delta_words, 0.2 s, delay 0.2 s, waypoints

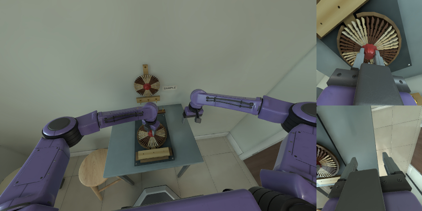R 203 569 392, 0 100 0, 99 0 14, 77. L -42 615 341, 0 100 0, -83 0 55, 31. Base. Camera 1461, 0 73 68, 100 0 0

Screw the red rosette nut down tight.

R right 1 L down 2 cw 4 open 13 B500500500
